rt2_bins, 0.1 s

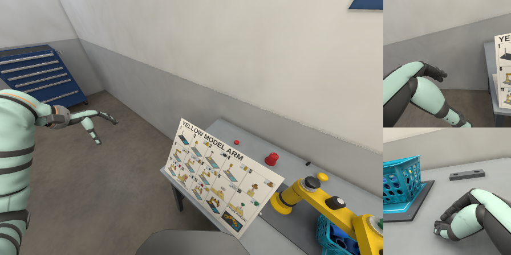R -41 -582 15, 67 47 -57, 57 -82 0, 6, tips 13 25 105, 13 50 106, 5 37 55. L 417 308 310, -3 -42 -91, -100 9 0, 81, tips 13 10 103, 18 -89 104, 3 -90 105. Base. Head 2 40. Camera 111 2 632, 72 2 -70, 3 -100 0

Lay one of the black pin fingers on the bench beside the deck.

0 128 128 128 128 128 128 207 128 127 128 128 130 128 128 127 130 128 128 128 128 128 128 0 128 128 128 128 128 128 128 128 128 128 128 128 128 128
